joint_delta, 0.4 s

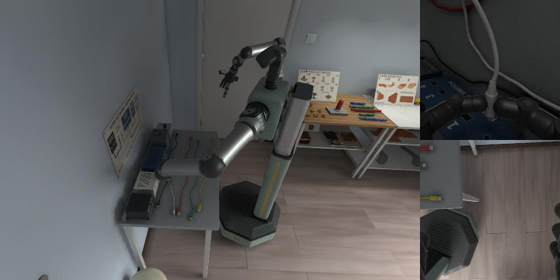R joints -9 118 33 141 -64 21 -134, 411 -275 310, 30 13 -95, 43 -91 1, 126, tips 0 -75 145, 23 74 147, 0 74 147, -23 74 147. L joints 64 83 -95 93 -31 32 41, 490 392 37, 31 -65 -69, -28 63 -72, 4, tips 0 12 128, 23 -79 145, 0 -10 130, -23 -78 145. Torso joints 679. Base. Camera -70 1124 1016, 29 -72 -63, -91 -41 5

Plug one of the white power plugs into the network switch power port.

L501500501502499498501496t500482486i500500500m500530473r500500500
